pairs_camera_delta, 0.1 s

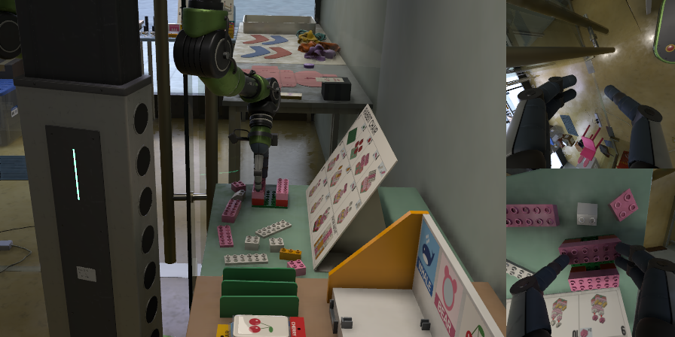R 17 29 1574, -1 92 39, 8 -39 92, 67, tips 0 -40 145, 12 44 146, -12 44 147. L -385 -186 1702, 24 61 75, -40 77 -50, 41, tips 0 29 145, 12 -28 147, -12 -28 147. Base. Camera 1436, 2 -93 -37

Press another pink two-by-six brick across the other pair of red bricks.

R: position x=-1 y=+9 z=+1 rotation rx=-0.7 ry=+0.0 rz=-0.1 grip=-15 thumb thumb_x=+0 thumb_y=+21 thumb_z=-3 index index_x=+0 index_y=-16 index_z=-1 middle middle_x=+0 middle_y=-18 middle_z=-1 | L: position x=+1 y=+0 z=+0 rotation rx=+0.0 ry=+0.0 rz=+0.1 grip=+1 thumb thumb_x=+0 thumb_y=+0 thumb_z=+0 index index_x=+0 index_y=-1 index_z=+0 middle middle_x=+0 middle_y=-1 middle_z=+0 | base forward=+0 left=+0 turn_left=+0.0
